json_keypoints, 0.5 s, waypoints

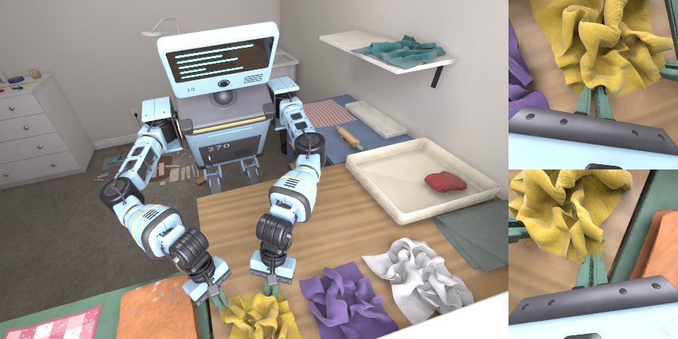R 697 -148 783, 28 18 -94, 54 -84 0, 4. L 709 -13 778, 28 -17 -95, -54 -84 -1, 9. Base. Camera 1030 -83 1488, -77 14 -63, 25 96 -8
{"right": {"points": [663.8, -169.8, 896.4, 690.5, -138.0, 783.1, 703.6, -158.5, 783.1]}, "left": {"points": [675.5, 7.3, 891.2, 700.7, -25.0, 777.4, 716.4, -0.4, 777.7]}, "base": [0.0, 0.0, 0.000]}

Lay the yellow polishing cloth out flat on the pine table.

{"right": {"points": [636.4, -173.9, 885.5, 660.5, -140.0, 772.1, 676.4, -162.0, 772.2]}, "left": {"points": [637.6, 42.3, 884.8, 660.5, 8.9, 771.0, 677.0, 30.4, 771.2]}}
